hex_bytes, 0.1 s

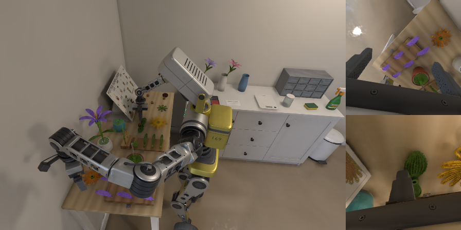R -207 1000 1073, 1 91 -41, 100 0 3, 0. L -331 681 402, 0 100 0, -45 0 89, 110. Base. Camera 1031, 3 66 75, 100 -4 0

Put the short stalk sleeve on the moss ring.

7DC8147CD800800800FF6800800800800800800000800800800
